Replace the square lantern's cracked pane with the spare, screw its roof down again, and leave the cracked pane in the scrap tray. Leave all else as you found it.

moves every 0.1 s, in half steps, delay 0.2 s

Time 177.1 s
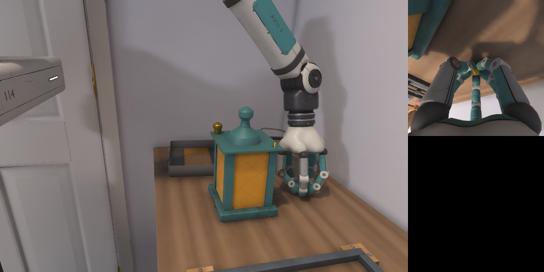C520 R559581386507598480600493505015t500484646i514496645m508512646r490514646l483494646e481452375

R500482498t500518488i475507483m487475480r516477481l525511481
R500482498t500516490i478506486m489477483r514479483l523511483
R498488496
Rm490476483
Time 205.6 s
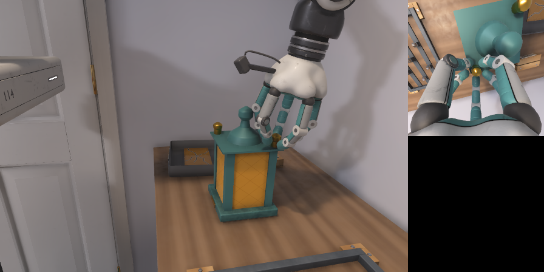C520 R535543367483598512576505565028t500477647i521493647m513518647r487518647l479493647e464420355

R498498498519396488500
R498498498518396486500
R498498498518394486500
R498498498519394488500
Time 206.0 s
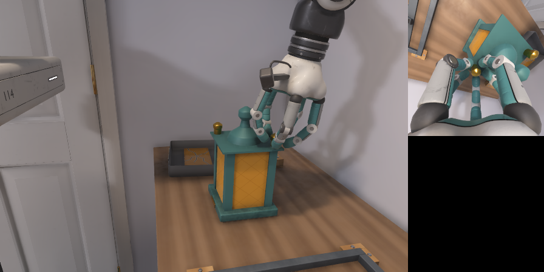C520 R535543367483598512499487599028t500477647i521493647m513518647r487518647l479493647e464420354

R500500498519396488500
R500500498519396488500t500502500i498501500m499498500r501498500l502501500
R498498498519396488500t500505500i495502500m497495500r503495500l505502500
R498498498519400488500t500505500i495502500
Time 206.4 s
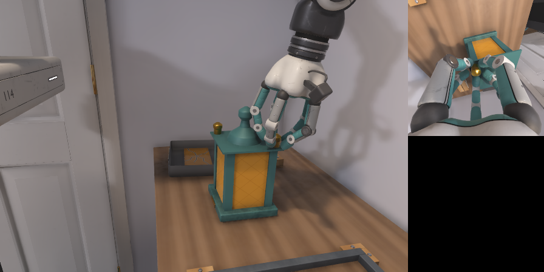C520 R535543367483598512436479574028t500478647i521493647m513518647r487518647l479493647e464421354

R498498498511434491500t500505500i495502500m497495500r504495500l505502500
Rt500505500i494502500m496495500r504495500l505502500
R498498498502496500500t500503500i494502499m499499499r501499499l501501499
Rt500503498i495501497m497495497r504496497l505502497
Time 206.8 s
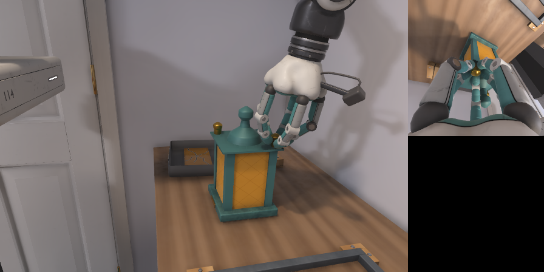C520 R535543367483598512405481524018t500483647i516495647m510514648r489514648l483494647e464421355

Rt500507495i490503493m493490493r508491493l511504493
R498498500498506500500t500510493i486504490m490486490r511486489l516506490
R498498500492540503500t500511494i485505491m490486490r511486490l516506491
R498496498485578508500
